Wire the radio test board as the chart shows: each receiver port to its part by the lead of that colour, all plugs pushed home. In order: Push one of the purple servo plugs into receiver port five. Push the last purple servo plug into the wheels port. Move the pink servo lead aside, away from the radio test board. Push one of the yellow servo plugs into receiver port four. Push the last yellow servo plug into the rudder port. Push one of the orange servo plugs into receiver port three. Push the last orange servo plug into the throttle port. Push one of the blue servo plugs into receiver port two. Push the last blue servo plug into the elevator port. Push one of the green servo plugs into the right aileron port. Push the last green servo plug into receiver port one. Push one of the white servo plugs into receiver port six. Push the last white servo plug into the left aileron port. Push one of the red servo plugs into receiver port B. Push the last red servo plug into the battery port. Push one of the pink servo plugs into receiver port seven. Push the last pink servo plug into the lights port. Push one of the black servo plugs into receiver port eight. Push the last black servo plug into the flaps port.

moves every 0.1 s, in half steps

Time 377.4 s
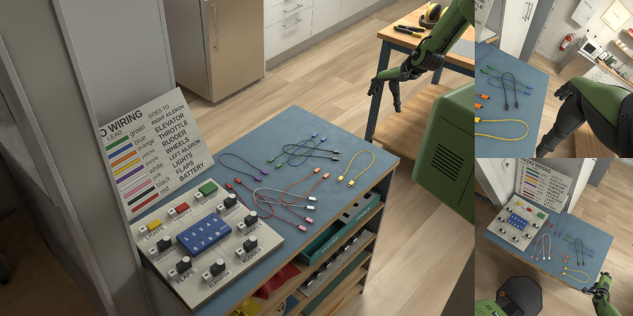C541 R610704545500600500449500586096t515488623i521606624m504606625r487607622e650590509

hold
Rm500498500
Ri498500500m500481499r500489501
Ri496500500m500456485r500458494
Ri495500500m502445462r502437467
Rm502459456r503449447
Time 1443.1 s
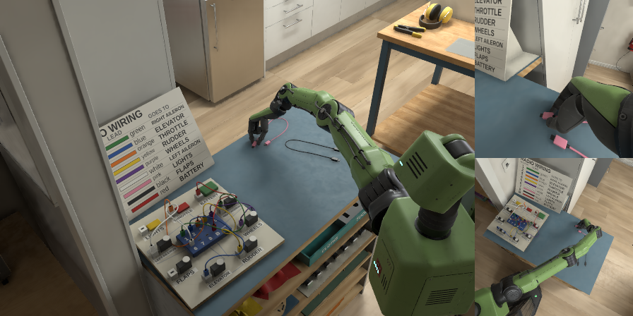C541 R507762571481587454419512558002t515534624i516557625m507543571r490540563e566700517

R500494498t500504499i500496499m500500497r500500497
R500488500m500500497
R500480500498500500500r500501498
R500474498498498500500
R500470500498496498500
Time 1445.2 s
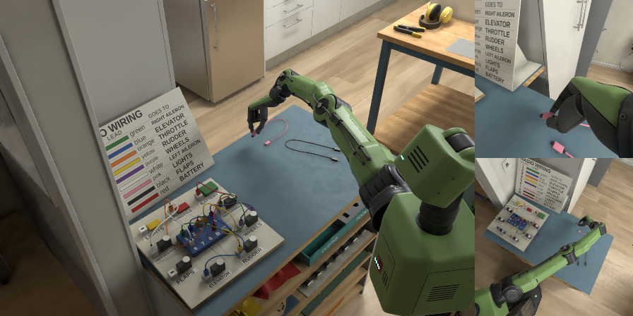C541 R507748571482585451418514555002t515534624i516557626m507544563r490543556e563693516

R502446498e498454498
R502448498e498454500
R502452498e500454500
R500452498e500454500
R500452498e498454500
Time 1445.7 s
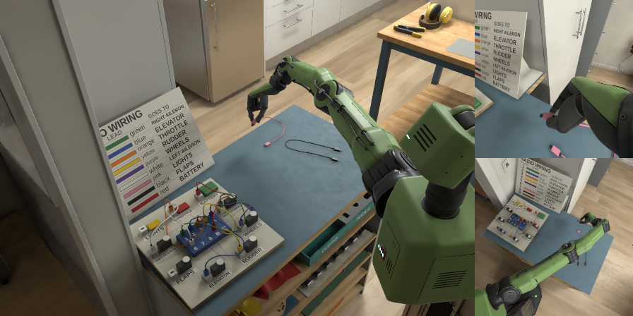C541 R507736570482585451418515555002t515534624i516557626m507544563r490543556e563681516

R500454498e500454500
R502460500e502456500
R502472500e504462501
hold
hold
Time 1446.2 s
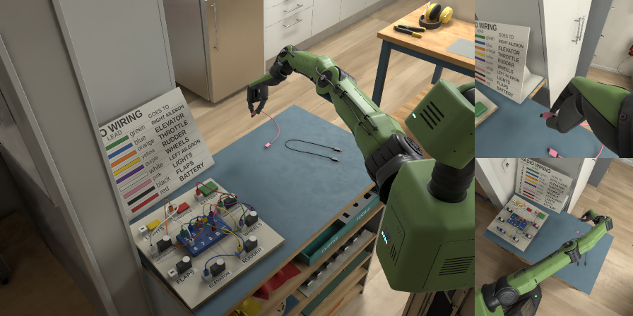C541 R507727570482585451418515555002t515534624i516557626m507544563r490543556e563671516

hold
R498498500
hold
hold
hold
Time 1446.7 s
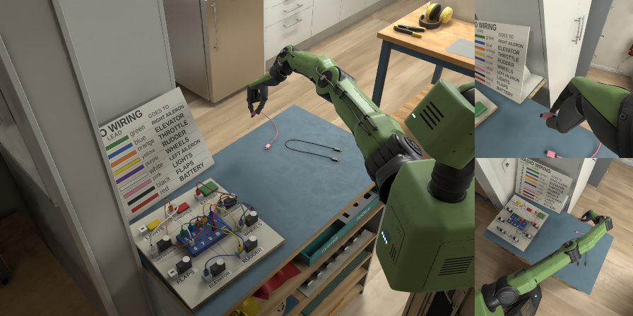C541 R507727570482585451418514555002t515534624i516557626m507544563r490543556e563671516

hold
hold
hold
hold
hold
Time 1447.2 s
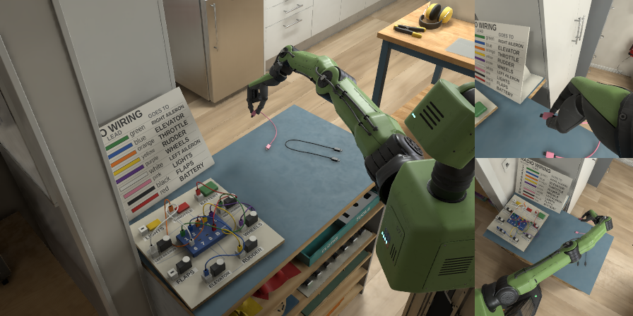C541 R507727570482585451418514555002t515534624i516557626m507544563r490543556e563671516

hold
hold
hold
R493492485501486506500
R486484472503474514500
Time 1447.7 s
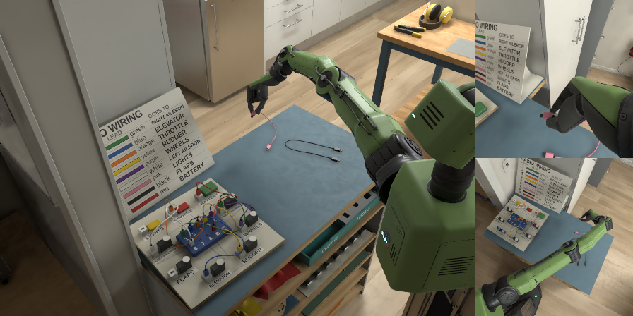C541 R506726569483585451416513553002t515534624i516557626m507544563r490543556e563671516

R483480465506468519500
R485482464506468519500
R487482464506468521500
R487480466506468521500
R487480466506470521500
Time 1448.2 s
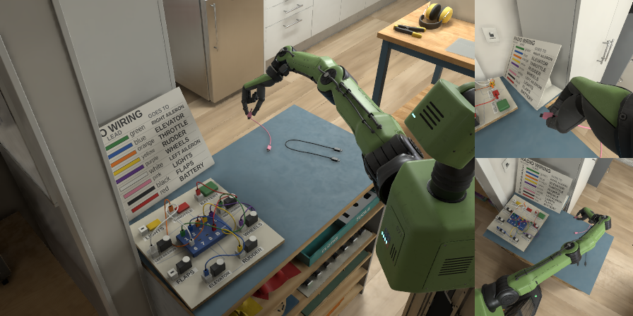C541 R502722561482585450404495527002t515534624i516557626m507544563r490543556e565671517

R487482466507470523500
R487482466507472523500
R487482466507472525500
R488482468509472525500
R490484467509472525500
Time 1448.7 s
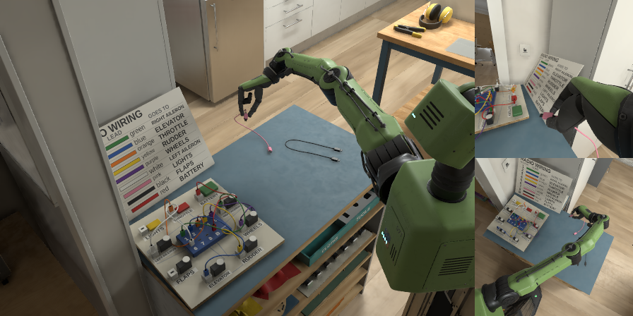C541 R498717553477584451404474500002t515534624i516557626m507544563r490543556e566672517

R489486465509474525500
R487488466507474527500
R487490464507476527500
R485490464509476527500
R483492463510476529500
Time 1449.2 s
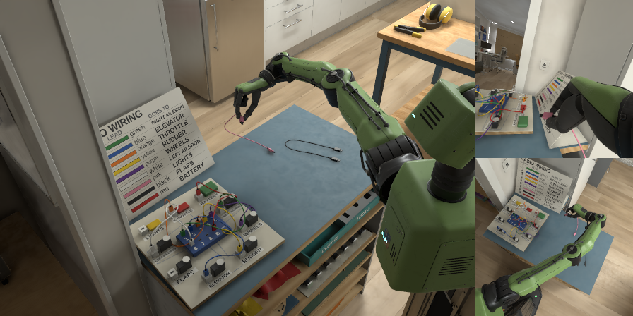C541 R495714545470582452413455479002t515534624i516557626m507544563r490543556e567673517

R480494459510478529500
R477496456510478529500
R473496454512480530500
R463500448512480530500
R454502440514484530500
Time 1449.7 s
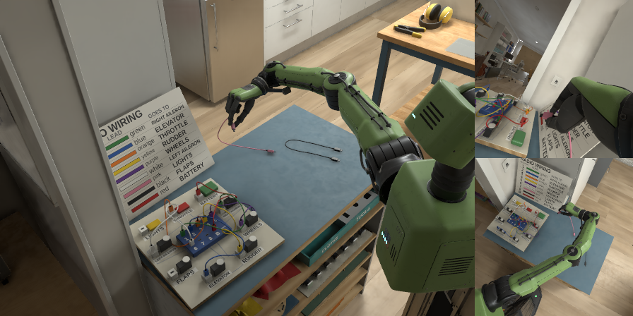C541 R488713534458578453434438458002t515534624i516557626m507544563r490543556e568677517

R440504430518488527500
R431502426519494523500t501510497i501491497m500501499
R425504427519502515500t502512496i502489496
R423502431522510508500t501514495i502487495
R427502439523514504500t502516495i503485494
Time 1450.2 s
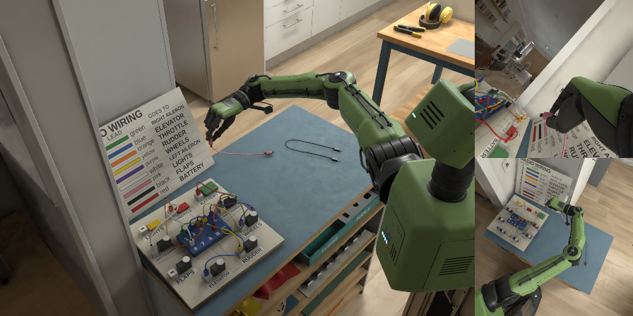C541 R469714515446576464448436443002t516535624i516557626m507545563r490543556e567674517

R434502446523518502500t502517494i503483493
R442500452523520502500t502518494i503482493
R448500455523522502500
R457500457523522502500
R464500460523522502500
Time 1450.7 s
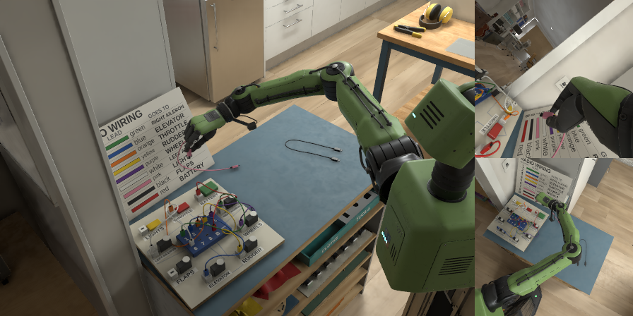C541 R455714504441580490439448440001t516535624i516557626m507545562r490543556e565667517

R472500463523522502500
R479500463523522502500
R487500464525522503500
R495500464525520503500t501514495i503484494r500500499
R501500465525520503500t501509497i502490496
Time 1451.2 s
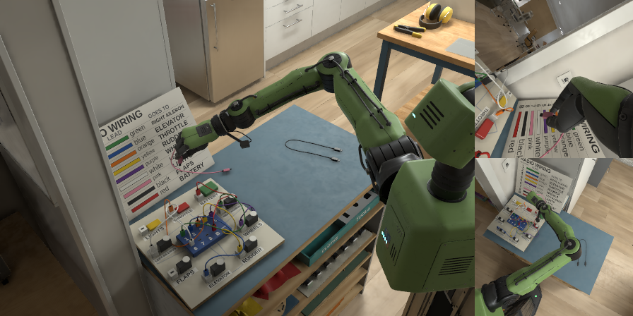C541 R450714495440578518429459443001t516535624i516558626m507545562r490543556e561659515

R510500467525520505500t500507498i501492497
R519498470525518505500
R527496472527518505500t500509497i501490497
R533496473527518505500t501512496i502488496
R542494474527518503500t501514495i502486495
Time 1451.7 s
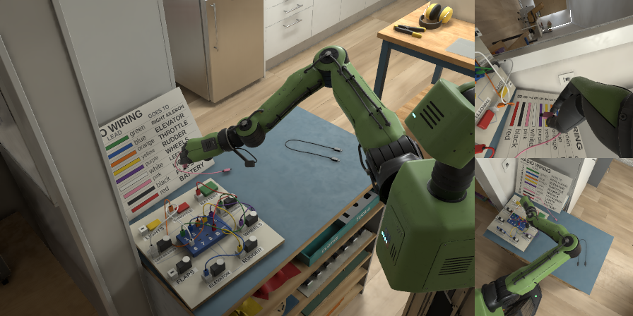C541 R455713489443568545421469447002t515535624i516558626m507545562r490543555e559654514

R548492476527518503500t502515495i503484494
R550488482527516503500t501516494i503482493
R535494489519510502500t502517494
hold
Rt502514495i503484494
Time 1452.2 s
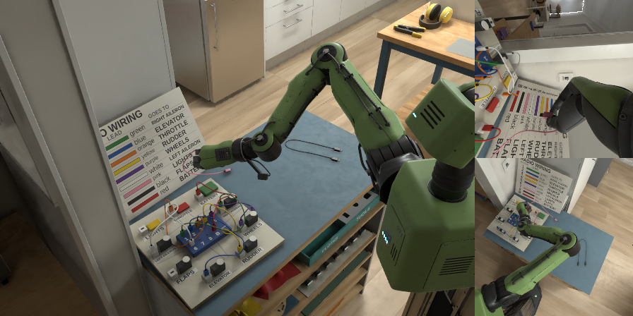C541 R465711485447558562416476451001t515535624i516558626m507545562r490543555e557651513

R498502500t501509498i502490497
Rt500507498i501492497
hold
hold
Rt501508498 B497500506
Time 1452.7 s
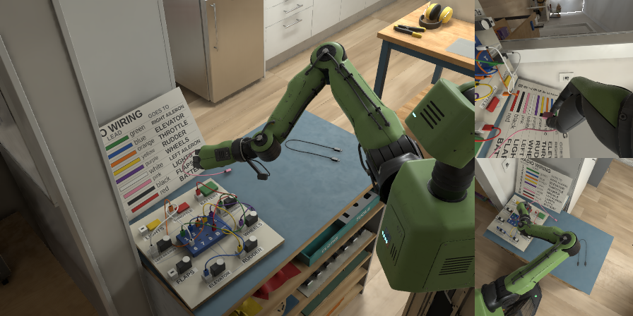C541 R465711486447558562416477451002t515534624i516558625m507545562r490543555e557651512

B489500521
B479499541
R503496495 B472499557
B468498564
R501498496500500500500 B467498564
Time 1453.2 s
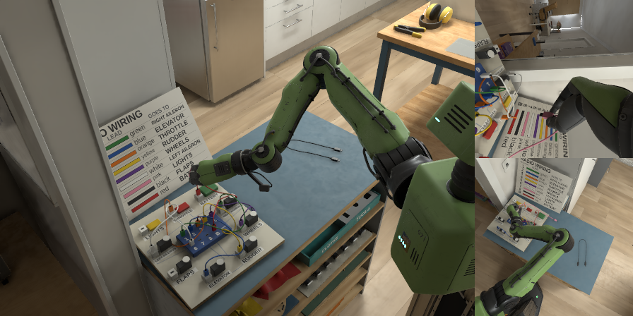C541 R463711469440558555423476441002t515534624i516558625m507545562r490543555e550650506

B470498558
B478499543
B487500524
R496502503
hold
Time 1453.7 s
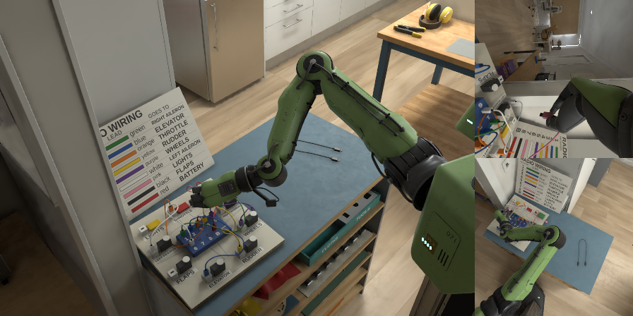C541 R465711448432558545433476430002t515534624i516558625m507545562r490543555e545650499

hold
hold
hold
R513522495501502494500
R523548493501502485500
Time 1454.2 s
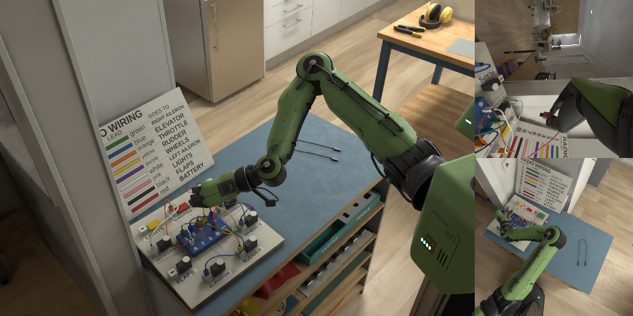C541 R465713448433559546432477430002t515534624i516558625m507545562r490543555e545650499

R529570490502504479500
R527584493502504477500t501510497i502491497
R513592495504504477500
R494596501506506478500t501511496i502490497
R476586505505506483500t501513496i501488496
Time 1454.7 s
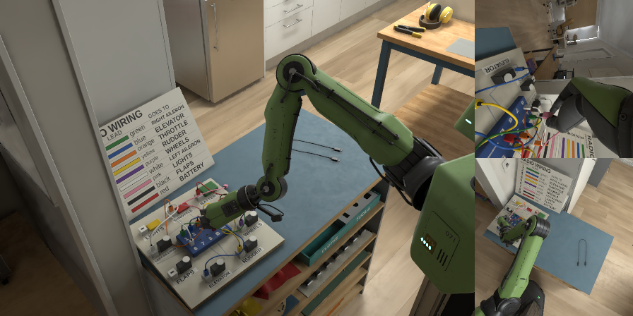C541 R470731448445568549427491432002t515534624i517558625m507545562r490543555e529642481

R471574508504504487500t502514495i502486495
R473556509502504491500t502516495i503483494
R479542508503504495500t502517494i504481493
R489522504i502482493
Rt501512496i499487495
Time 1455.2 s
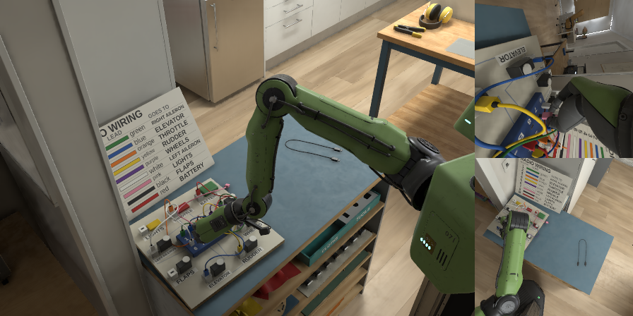C541 R464747449453570553424499435001t515536624i519557626m507545562r490543555e518645466

Rt502507498i498492497
hold
hold
hold
hold
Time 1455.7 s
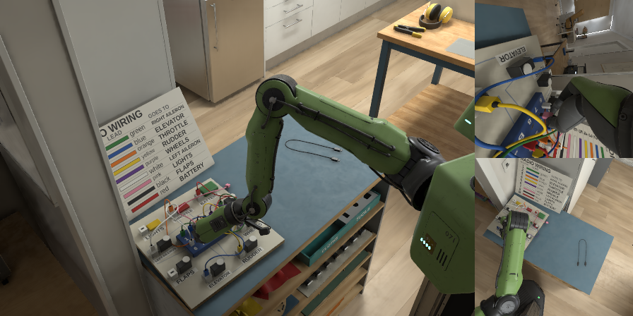C541 R464747449453571553424499435002t516535624i516558626m507545562r490543555e519645466

hold
R500502500
R498504500
R498504500
R498504500
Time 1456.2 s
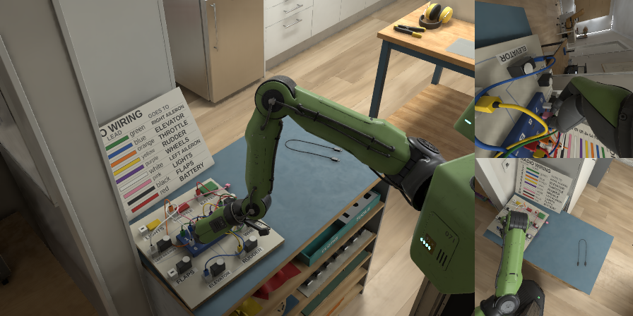C541 R463748450454571554424500435002t516535624i516558626m507545562r490543555e518645465

R498504500500500498500
R498504500
R496502501
R496502501
R498502500
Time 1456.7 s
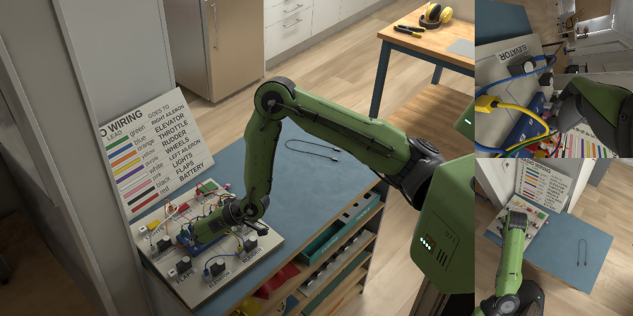C541 R463749450454571554424500435002t516535624i516558626m507545562r490543555e518645465

R498504500
R500504500
R500504500
hold
R500502500
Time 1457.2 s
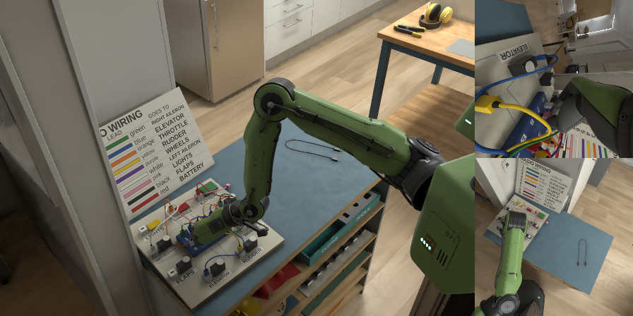C541 R463749450454571554424500435002t516535624i516558626m507545562r490543555e517646464

Rt500509497
Rt500511496i502489496
Rt501514495i503485494m500500501r500500501
R500504500500500500500t501512496i502486495
R502508500i502486495
